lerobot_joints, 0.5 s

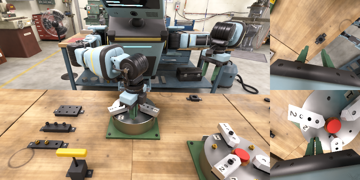R joints 123 8 -87 62 91 -95 -2, 606 -39 99, -1 0 -100, -83 55 0, 6. L joints 134 71 -84 120 -76 104 -13, 411 345 171, 0 0 -100, -90 -44 0, 44. Torso joints 377. Base. Camera 1016 -59 480, -84 5 -54, 5 100 2
{"right_j1.pos": 122.7, "right_j2.pos": 8.0, "right_j3.pos": -86.7, "right_j4.pos": 61.9, "right_j5.pos": 91.4, "right_j6.pos": -95.2, "right_j7.pos": -2.3, "right_grip.pos": 5, "left_j1.pos": 133.7, "left_j2.pos": 71.0, "left_j3.pos": -84.0, "left_j4.pos": 120.0, "left_j5.pos": -75.9, "left_j6.pos": 104.4, "left_j7.pos": -12.7, "left_grip.pos": 40, "t1.pos": 377.1, "forward.pos": 0.0, "left.pos": 0.0, "turn_left.pos": 0.0}

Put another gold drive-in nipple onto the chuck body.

{"right_j1.pos": 123.4, "right_j2.pos": 7.9, "right_j3.pos": -86.3, "right_j4.pos": 61.5, "right_j5.pos": 91.8, "right_j6.pos": -96.0, "right_j7.pos": -2.5, "right_grip.pos": 16, "left_j1.pos": 133.6, "left_j2.pos": 71.0, "left_j3.pos": -84.1, "left_j4.pos": 120.1, "left_j5.pos": -75.9, "left_j6.pos": 104.4, "left_j7.pos": -12.7, "left_grip.pos": 40, "t1.pos": 377.4, "forward.pos": -0.1, "left.pos": 0.2, "turn_left.pos": 0.0}
